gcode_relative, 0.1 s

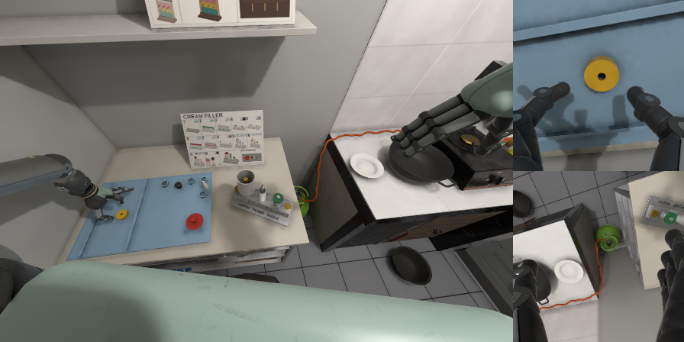R 409 -341 1361, 0 0 -100, 0 100 0, 126, tips 0 -75 145, 23 74 147, 0 74 147, -23 74 147. L 383 667 888, 0 0 -100, -100 1 0, 60, tips 0 40 145, 23 -102 129, 0 -38 147, -23 -103 129. Base. Camera 127 9 1603, 60 6 -80, 10 -99 0

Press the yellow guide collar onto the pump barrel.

T2 G91 G1 X0.0 Y0.0 Z0.0 A0.0 B0.0 C0.0 S60.3
